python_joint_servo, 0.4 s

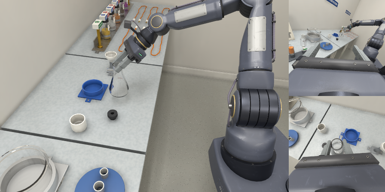R joints -61 -31 -97 100 -11 31 128, 405 -562 194, 73 2 -69, 2 -100 -1, 38. L joints 30 24 2 107 60 87 57, 423 181 260, 15 -99 -7, -96 -16 24, 110. Torso joints 450. Camera 494 124 664, -21 -71 -67, -97 26 4
right.servo_j([-1.071, -0.537, -1.701, 1.739, -0.196, 0.535, 2.226])
right.gripper.move(0.038)
left.servo_j([0.518, 0.422, 0.033, 1.871, 1.043, 1.513, 0.987])
left.gripper.move(0.110)
torso.move(0.450)

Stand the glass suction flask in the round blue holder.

right.servo_j([-1.520, -0.672, -1.984, 1.319, -0.329, 0.686, 2.311])
right.gripper.move(0.028)
left.servo_j([0.518, 0.421, 0.033, 1.871, 1.043, 1.514, 0.988])
